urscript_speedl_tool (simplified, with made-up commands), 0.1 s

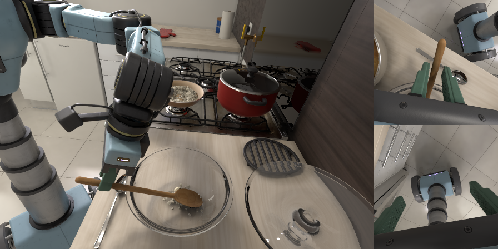R -407 263 247, 0 100 0, -74 0 -67, 110. L -130 326 255, -37 92 -10, -26 0 97, 22. Camera 1383, 4 59 80, 100 -7 0

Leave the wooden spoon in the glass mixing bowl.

right: speedl(in_tool([0.000, 0.000, 0.000, 0.00, 0.00, 0.00]), a=5)
right: rq_move(0)
left: speedl(in_tool([0.040, -0.002, -0.123, 0.00, 0.00, 0.00]), a=5)
left: rq_move(139)
